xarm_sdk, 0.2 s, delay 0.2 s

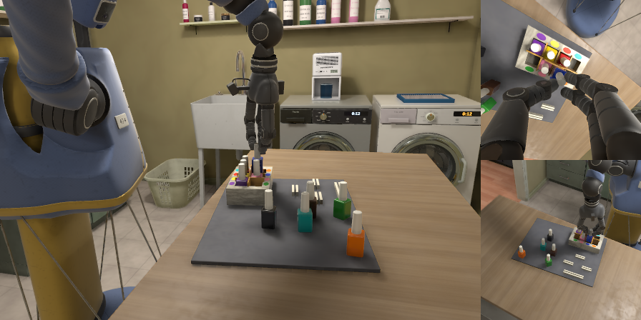R 570 -321 130, -5 14 -99, -23 96 15, 5, tips 0 -15 176, 15 15 178, -15 10 176. Base. Camera 506 -1176 348, 1 96 -29, 100 -2 -3
arm.set_servo_cartesian([569.7, -321.3, 130.3, 171.5, -0.7, -166.7])
arm.set_gripper_position(29)
arm.move_thumb(0.0, -15.1, 176.2)
arm.move_index(15.2, 14.8, 178.3)
arm.move_middle(-15.2, 10.5, 176.2)
base.move(0.0, 0.0, 0.0)

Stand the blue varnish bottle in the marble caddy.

arm.set_servo_cartesian([570.1, -320.5, 125.4, 171.6, -0.7, -166.7])
arm.set_gripper_position(0)
arm.move_thumb(0.0, -11.6, 174.3)
arm.move_index(15.2, 9.6, 176.6)
arm.move_middle(-15.2, 10.8, 176.1)
base.move(0.0, -0.1, 0.0)
